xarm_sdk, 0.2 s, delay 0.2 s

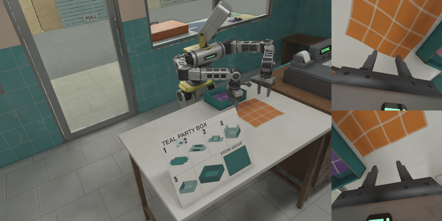R 508 -143 934, -1 0 -100, 97 -22 -1, 52. L 515 110 928, 2 0 -100, -97 -23 -1, 52. Base. Camera 1422 -1055 1732, -76 37 -54, 50 86 -10
right.set_servo_cartesian([508.0, -143.3, 934.2, -179.5, 0.3, 77.0])
right.set_gripper_position(405)
left.set_servo_cartesian([514.6, 110.4, 928.0, -179.2, -0.4, -76.7])
left.set_gripper_position(400)
base.move(0.0, 0.0, 0.0)

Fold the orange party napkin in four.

right.set_servo_cartesian([541.9, -85.0, 893.1, -179.6, 0.1, 86.5])
left.set_servo_cartesian([549.0, 117.8, 893.6, -179.7, -0.2, -90.3])
